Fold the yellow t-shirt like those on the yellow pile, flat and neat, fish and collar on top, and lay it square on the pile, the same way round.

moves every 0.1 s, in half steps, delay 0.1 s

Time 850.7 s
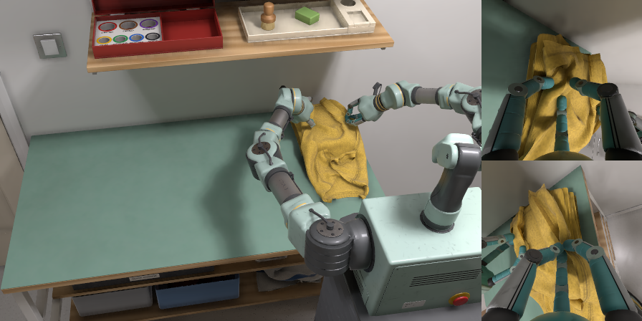C545 R596781590453576544557565450000t500496647i511505647m494504648e663708512 L558782593536573559538431562030t500523647i520489646m480488647e516739491

R501468496506494497500
R499466496506494497500
R497466496508492497500
R495468497508492497500
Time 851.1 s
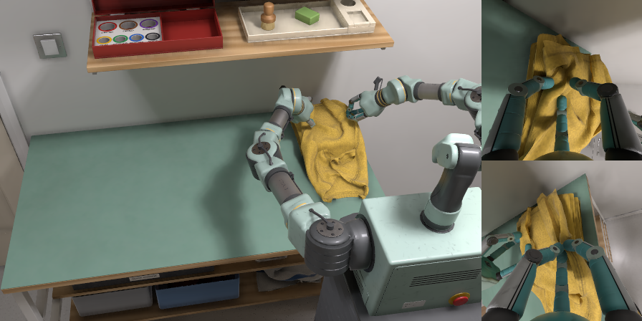C545 R597776590453576545560565454000t500496647i511505647m494504648e664704511 L558782593535573559538431562030t500523647i520489646m480488647e516739491

R495468497509492496500
R495470497509492494500 Lm500498500
R495472497509492494500
R495478497509492494500
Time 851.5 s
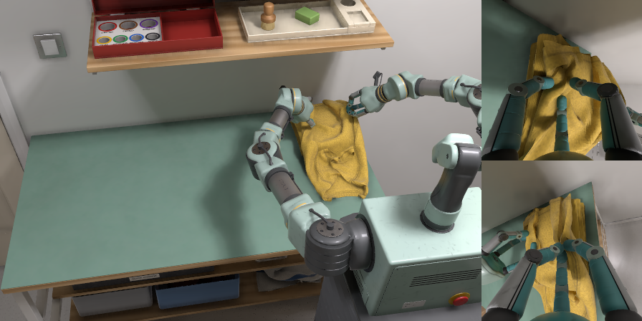C545 R596771590452575547564566460000t500496647i511505647m494504648e664701510 L558782593536573559538431562030t500523647i520489646m480488647e516739491

R495482497508492497500
R495488497
hold
hold
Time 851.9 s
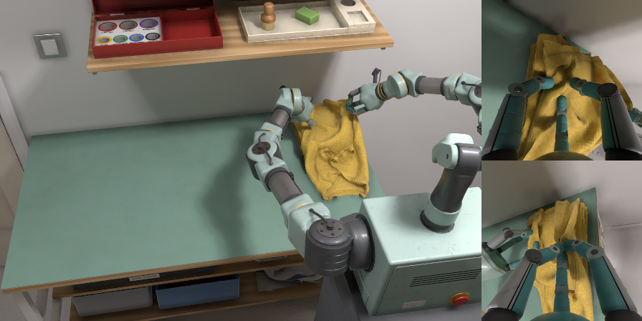C545 R595768591452574548567566465000t500496647i511505647m494503648e664700510 L558783593535573559538431562030t500523647i520489646m480488647e516739491

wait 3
R495498497502498500500
R491498497504496497500
R485500497508494497500
R481500495509492496500
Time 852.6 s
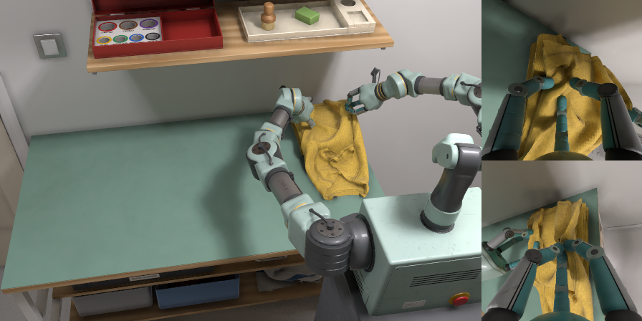C545 R594769591452574548568566467000t500496647i511505647m494503648e664700510 L558782593535573559538431562030t500523647i520489646m480488647e516739491

R479504496509490496500
R477504496509488494500
R477506496511488494500
R475508496511488494500
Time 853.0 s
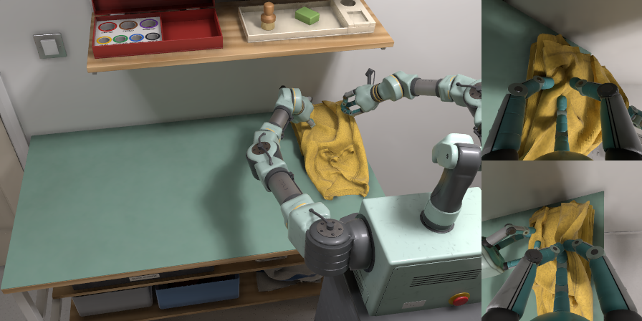C545 R590770591451572549571565475000t500496647i511505647m494503648e661701510 L558782593535573559538431562030t500523647i520489646m480488647e516739491

R475510496511488496500
R475512496511488496500
R477514496511488496500
R477514496511488496500 Lm500499500
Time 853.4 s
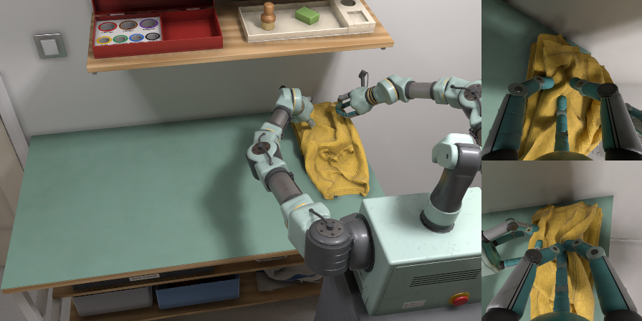C545 R587771591450571550574565483000t500496647i511505647m494503648e659703511 L558782593535573559538431562030t500523647i520489646m480488647e516739491

R479516496509488496500
R479516496509490496500
R483518495508490497500
R485514495508492497500 Lm500498501
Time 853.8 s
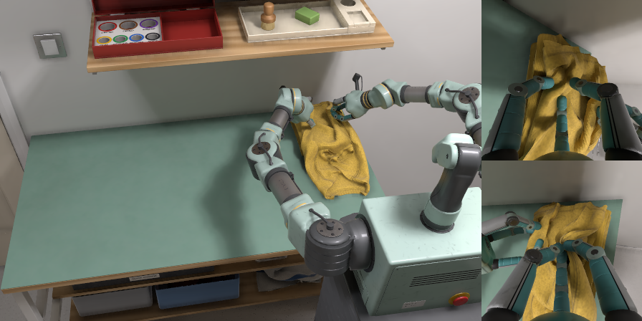C545 R582775591448569550577563493000t500496647i511505647m494503648e656706512 L558783593535573559538431562030t500523647i520489646m480489646e516739491

R489514494506494497500
R491510496506494497500
hold
R497500496
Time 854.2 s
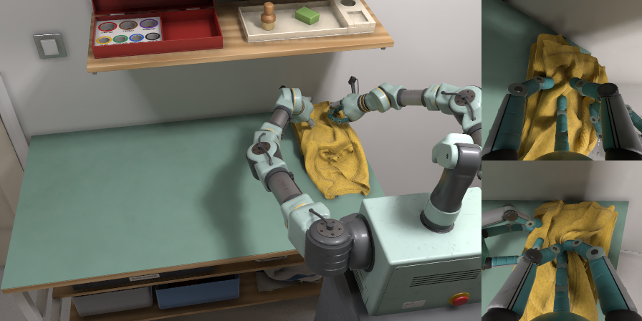C545 R580777591447568550578562498000t500496647i511505647m494503648e655708512 L558782593536573559538431562030t500523647i520489646m480489647e516739491

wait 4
R499498494
hold
hold
Lm500498500
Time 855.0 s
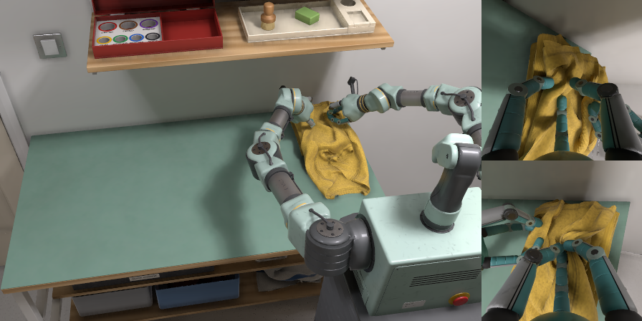C545 R580778591447568550579562499000t500496647i511505647m494503648e654709512 L558782593536573559538431562030t500523647i520489646m480489647e516739491

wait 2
R499502494498502502500t500524484i469483476m530483474
R499506492498504502500t500507492i483491488m514492487
R497508492496506503500t500489499i502502498m494504497
R495506493496504503500t500483500i509506500m487508499
R495504493497506505500t500481500i510508500m485510500
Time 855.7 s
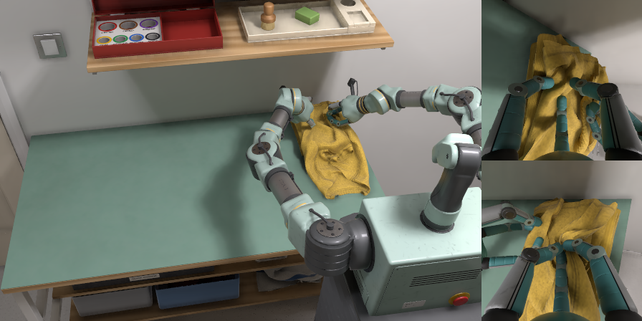C545 R580779590447568550578563497003t500493646i512504646m492503646e654709512 L558783593535573559538431562030t500523647i520489646m480488646e516739491

R495502493495506505500t500488500i508506501m489507501
R494498491495506505500t500496500i503502500m496503501 L501496496
R492496491494506503500t500501501
R492496491494506503500 L501494496
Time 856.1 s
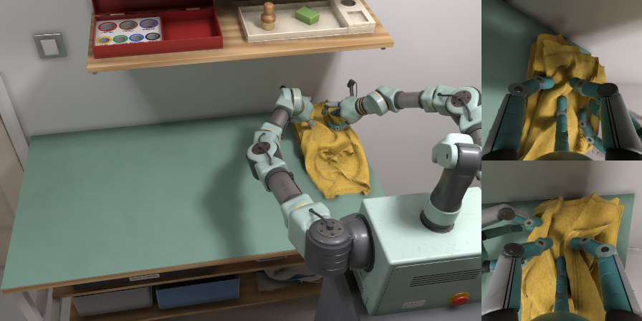C545 R578780590447568550576565493032t500475646i520512646m480512646e653709512 L558782593536573559538431562030t500523647i520489646m480488646e516739491

R492494491492506503500t500501500 L501492496
R495492493493506505500 L499490496
R497492492493506505500 L499490496
R501488494494506503500 L499486496
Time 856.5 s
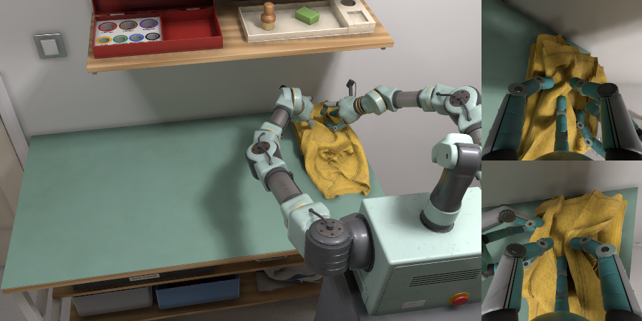C545 R577780589447569549574566487031t500477647i520512646m480512647e652708512 L558782593535573559538431562030t500523647i520489646m480488647e516739491

R501480494494506503500 L501482494m500501500
R501472494494506503500 L499476494
R501468494494508503500 L497472492
R501466494494508503500 L497468492
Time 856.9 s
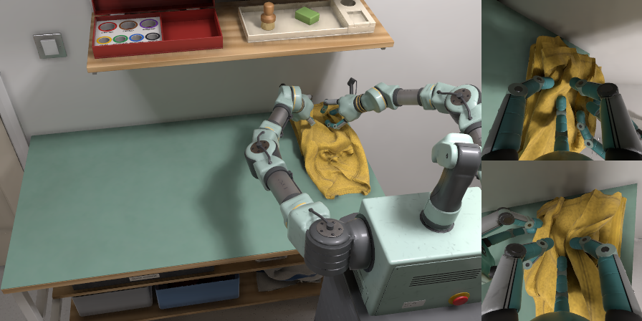C545 R577777589447570549572567482031t500477646i520512646m480512647e652707512 L557780593535573559538431562030t500523647i520489646m480488647e515738491

R501464494496506501500 L494468491
R499464494496506503500 L494468491
R501466494496506503500 L494468491
R503468495494506503500 L494468491
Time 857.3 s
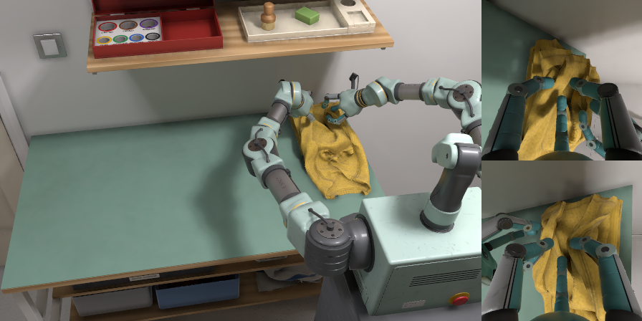C545 R577772589448571549570567477031t500477646i520511646m480512647e652702511 L556775592535573559538431562030t500523647i520489646m480488647e513735490

R509472494494506503500 L492468489
R514474498495506505500 L492470487
R520474496497506505500 L491470485502502502500
R526474497497506505500 L489470482
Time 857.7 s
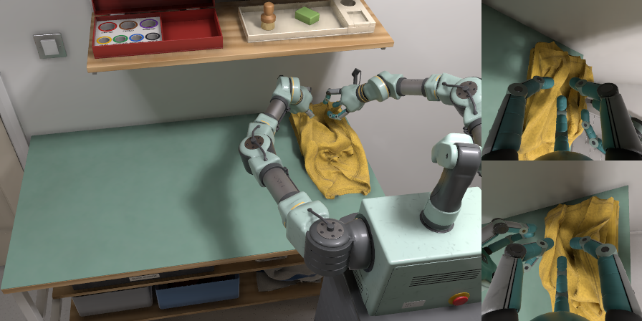C545 R578767588449571548568568472031t500477646i520511646m480512647e653699510 L555770591535573559538431562030t500523647i520489646m480488647e511732490

R534476498497506505500 L488468480502504502500
R540478499495506505500 L486468480502502502500
R543478500495506505500 L486468480503504504500
R547476502495506505500 L486468478
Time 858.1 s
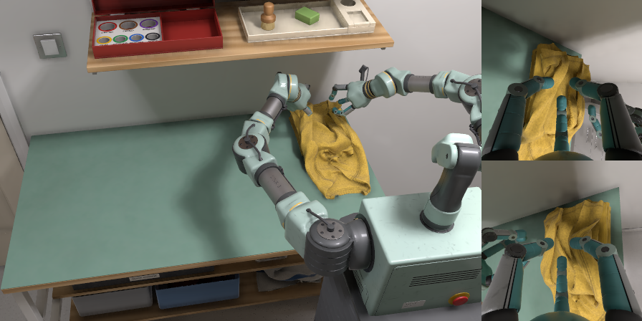C545 R583763589448571548565569468031t500477646i520511646m480512647e658697510 L553765589536572559539431560030t500523647i520489646m480488647e506730488

R549478501496506503500 L483468475503504504500
R553478501496506503500 L483466475
R553482501496506503500 L481468475503504504500
R536486500497504505500 L489476482
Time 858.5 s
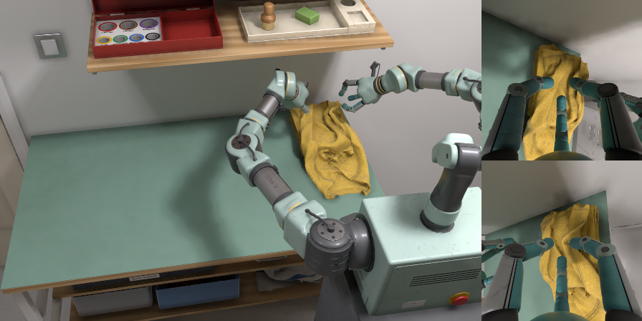C545 R591760590449571548562570464031t500477646i520511646m480512647e665696509 L550760585535572560542431559030t500523647i520489646m480488647e501728485

R520492498498502502500
hold
hold
hold
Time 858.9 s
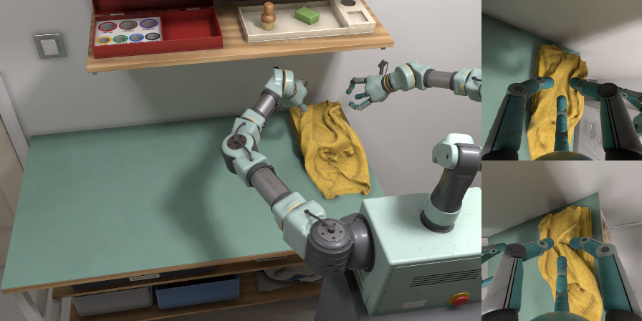C545 R596759590448571548560570462031t500477646i520511646m480512647e669696508 L548757583535572560544431558030t500523647i520489646m480488647e499726484

R504500501504498499500t500495500i504502500m496502500 L499496496502500500500
R509504504508496499500
R514510508510494498500i503502500
R514514510514492498500 L502498498
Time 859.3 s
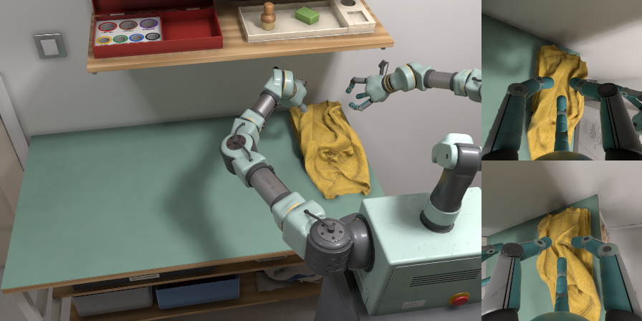C545 R597759591448570549561571465038t500473647i523513646m477514647e669696508 L548757583535572560543430557030t500523647i520489646m480488647e498727484

R515518514516490497500
R515518516518488497500
R513520516518488497500
R513520516518488497500
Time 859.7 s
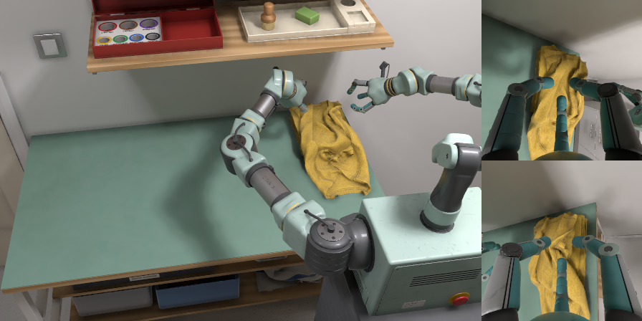C545 R599763594446566552565572475040t500472647i524514646m476514647e672701509 L548757583535572560543430557030t500523647i520489646m480488647e498727484

R511522516518488497500
R511520518518488497500
R509522517518488497500
R505524517518490497500
